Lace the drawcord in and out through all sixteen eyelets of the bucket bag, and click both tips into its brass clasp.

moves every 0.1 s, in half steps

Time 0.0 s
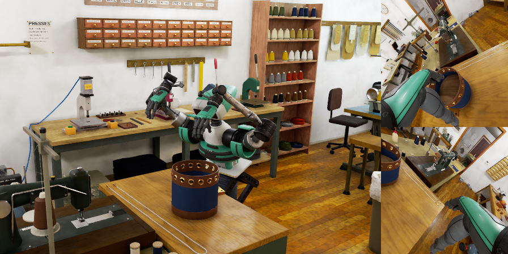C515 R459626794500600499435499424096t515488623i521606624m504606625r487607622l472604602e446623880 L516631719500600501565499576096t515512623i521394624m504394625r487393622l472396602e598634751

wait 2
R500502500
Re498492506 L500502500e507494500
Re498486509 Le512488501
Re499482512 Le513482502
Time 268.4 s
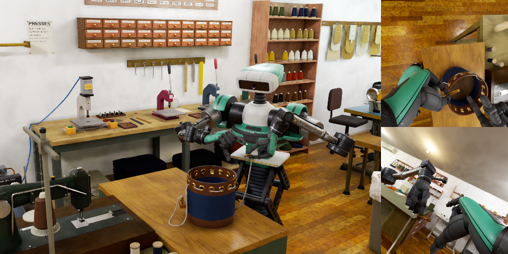C515 R550630655569563463549423460072t515488623i515605624m506544574r490540566l479539560e495640760 L568638661414546523463413534000t515464624i516445626m507455563r490457556l478458551e671631683

hold
hold
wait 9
R499504502509498502500t500508502i500489502 L502506504497502498500
R496510505520498503500t500514502i500484502 L505516506495504494500
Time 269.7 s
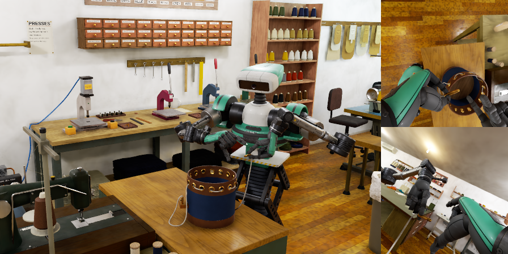C515 R550631655569564465549424458070t515489623i515603624m506544574r490540566l479539560e495639760 L568638662414546523463414535000t515464624i516445626m507455563r490457556l478458551e671631684

R494518505530500503500t500514501i500484501 L504522511492508491500
R491524506536502502500i500488500e494470498 L502524514488510489500
R490528507538502503500i500489500e495470496 L501524516487512488500
R488530509538502503500i500488500e498474496 L501522516487512488500
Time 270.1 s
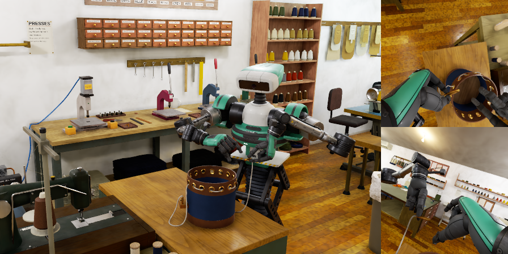C515 R548636657567572482551437441045t516505627i515584625m506544574r490540566l479539560e494634759 L569644664420554525459420544000t515464624i516445626m507455563r490457556l478458551e671631683

R490532507538504503500t499501498i500488500e500478497 L501524516487514488500
R490530507538504503500t499507500i500488500 L501522516486514489500
R491530508539506505500t500512500i500488500 L501524516486512489500
R493530510539506505500t500511500i500495500 L501522516486512489500
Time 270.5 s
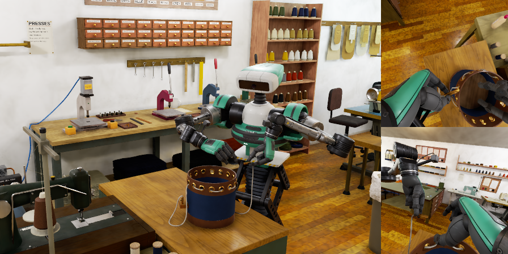C515 R546643659565576501549458424032t515510625i515570626m506544574r490540566l479539560e495630758 L569649668427564526458429556000t515464624i516445626m507455563r490457556l478458551e670631683

R492530511539506505500t500510500i500494500 L501522516486514489500
R492530511538508506500t500510500i500496500 L501522516486514489500
R493530512538508506500t500511500 L499522514486514489500
R495530514536510505500t500511500 L499522514487512490500
